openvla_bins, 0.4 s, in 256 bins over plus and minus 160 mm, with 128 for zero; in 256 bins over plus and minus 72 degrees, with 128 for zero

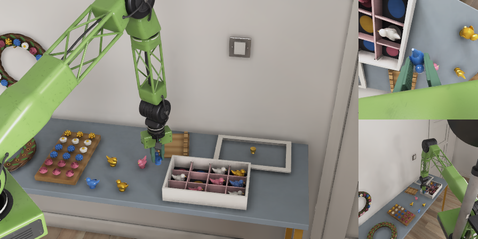R -84 160 1985, 2 83 56, -93 22 -30, 25. Base. Camera 1339, -2 -83 -56

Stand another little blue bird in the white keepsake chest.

164 125 131 129 176 161 46 128 128 128
